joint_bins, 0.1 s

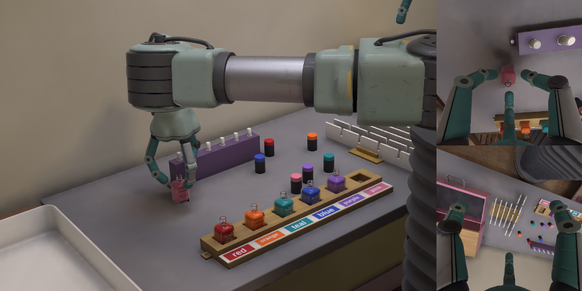R joints 108 32 -80 106 -117 131 121, 433 -129 300, 0 0 -100, 0 100 0, 142, tips 0 -82 147, 71 41 147, -71 41 147. L joints 90 53 -102 80 -116 94 -57, 541 397 54, -1 0 -100, 57 -82 0, 46, tips 0 31 146, 27 -16 146, -27 -15 146. Torso joints 308. Base. Camera -531 749 616, 85 -34 -41, -40 -91 -6

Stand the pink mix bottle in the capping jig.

128 128 128 128 128 128 128 255 128 128 128 128 128 128 128 128 128 127 128 128 128 128 127 128 84 128 128 128 128 128 128 128 128 128 128 128 128 128
